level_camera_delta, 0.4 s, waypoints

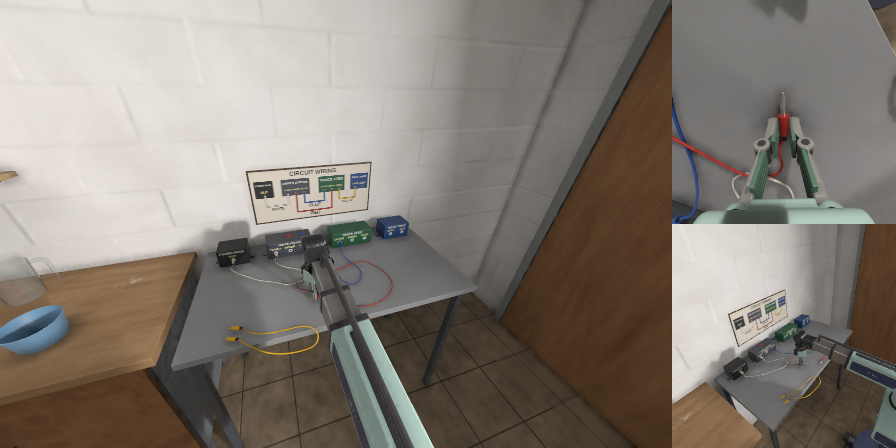R -81 662 633, 0 100 0, -45 0 -89, 13. Base. Camera 1519, 0 49 87, 100 0 0

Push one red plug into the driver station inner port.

R495462507500494500487 B500500500
